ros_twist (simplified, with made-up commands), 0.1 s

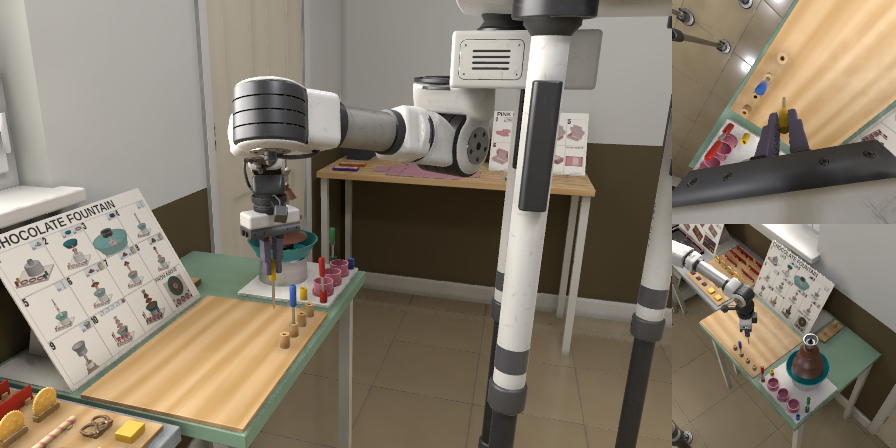R 582 -22 153, -2 2 -100, 65 76 1, 12. Base. Camera 176 947 562, 26 -92 -29, -96 -27 0

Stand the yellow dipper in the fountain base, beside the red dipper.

twist: {linear: {x: 0.092, y: -0.183, z: 0.013}, angular: {x: -0.01, y: -0.04, z: -0.03}}
gripper: {position: 0.000}
cmd_vel: {linear: {x: 0.000, y: 0.000}, angular: {z: 0.00}}
